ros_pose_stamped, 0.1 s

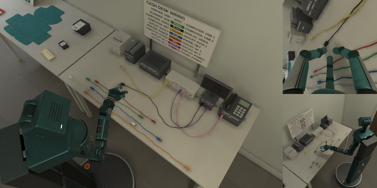R 395 403 84, 53 56 -64, -44 -46 -77, 19, tips 0 -18 152, 16 9 152, -15 9 152. Base. Camera 224 -389 1292, 21 49 -85, 91 -42 -3
pose: {position: {x: 0.3947, y: 0.4032, z: 0.0835}, orientation: {x: -0.839, y: 0.339, z: -0.156, w: 0.396}}
gripper: {position: 0.0195}
thumb: {thumb_x: 0.0000, thumb_y: -0.0183, thumb_z: 0.1524}
index: {index_x: 0.0156, index_y: 0.0090, index_z: 0.1521}
middle: {middle_x: -0.0155, middle_y: 0.0089, middle_z: 0.1521}
base: {forward: 0.0000, left: 0.0000, turn_left: 0.000}

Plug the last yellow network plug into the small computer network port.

pose: {position: {x: 0.3953, y: 0.4051, z: 0.0825}, orientation: {x: -0.839, y: 0.339, z: -0.155, w: 0.396}}
gripper: {position: 0.0199}
thumb: {thumb_x: 0.0000, thumb_y: -0.0185, thumb_z: 0.1525}
index: {index_x: 0.0157, index_y: 0.0089, index_z: 0.1521}
middle: {middle_x: -0.0158, middle_y: 0.0090, middle_z: 0.1522}
base: {forward: 0.0414, left: 0.0018, turn_left: 0.094}
